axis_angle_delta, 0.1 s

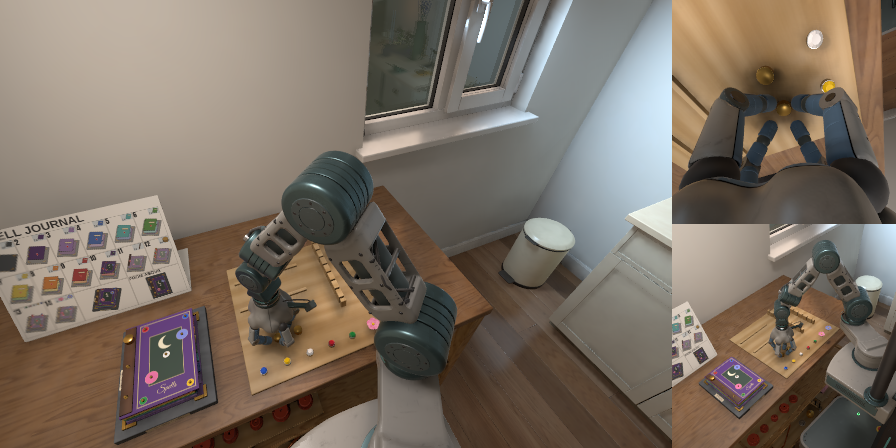R 434 151 43, 0 0 -100, -38 92 0, 34, tips 0 -27 157, 27 0 157, 0 27 158, -27 0 157. Base. Camera 17 135 795, 69 -24 -69, -33 -94 0

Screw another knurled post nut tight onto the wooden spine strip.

position: 0.0 0.0 -1.5; rotation: 0.67 -0.73 0.11 0.1; gripper: 3.4; index: 0.0 0.0 0.0; middle: 0.0 0.0 0.0; ring: 0.0 0.0 0.0
base: 0.0 0.0 0.0
